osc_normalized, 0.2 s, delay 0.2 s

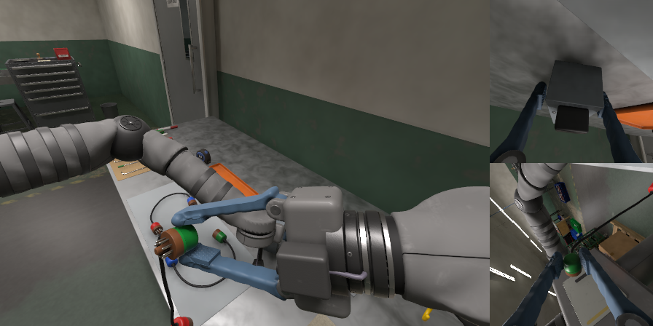R 333 -57 381, -33 89 -31, -22 -39 -89, 29. L 668 25 28, 62 18 -77, -27 96 0, 88. Camera 242 -210 589, 65 54 -53, 65 -76 2

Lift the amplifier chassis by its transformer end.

[0.000, 0.000, 0.000, 0.000, 0.000, 0.000, 1.00, -0.001, -0.001, -0.004, 0.000, 0.000, 0.000, 0.24]
